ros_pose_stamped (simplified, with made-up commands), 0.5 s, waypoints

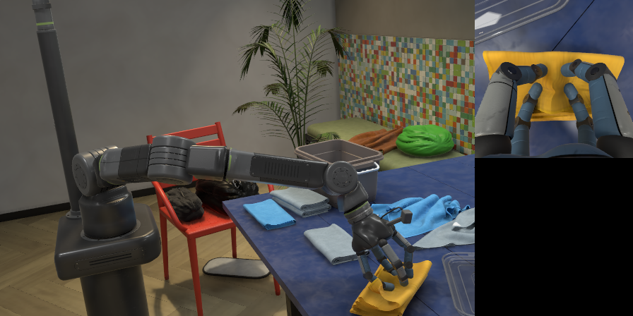R 603 -497 800, 33 -40 -85, -93 1 -37, 32, tips 0 -23 147, 24 0 146, 6 25 146, -26 -8 147. Camera 44 -1432 1400, 23 93 -27, 96 -27 -10
pose: {position: {x: 0.6029, y: -0.4970, z: 0.7995}, orientation: {x: 0.651, y: -0.710, z: 0.269, w: 0.013}}
gripper: {position: 0.0324}
thumb: {thumb_x: 0.0000, thumb_y: -0.0233, thumb_z: 0.1467}
index: {index_x: 0.0241, index_y: 0.0002, index_z: 0.1464}
middle: {middle_x: 0.0063, middle_y: 0.0252, middle_z: 0.1462}
ring: {ring_x: -0.0264, ring_y: -0.0080, ring_z: 0.1466}

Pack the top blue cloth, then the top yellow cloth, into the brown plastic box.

pose: {position: {x: 0.5988, y: -0.4939, z: 0.7947}, orientation: {x: 0.653, y: -0.712, z: 0.259, w: 0.012}}
gripper: {position: 0.0151}
thumb: {thumb_x: 0.0000, thumb_y: -0.0130, thumb_z: 0.1438}
index: {index_x: 0.0105, index_y: 0.0002, index_z: 0.1426}
middle: {middle_x: -0.0003, middle_y: 0.0115, middle_z: 0.1428}
ring: {ring_x: -0.0114, ring_y: 0.0003, ring_z: 0.1430}
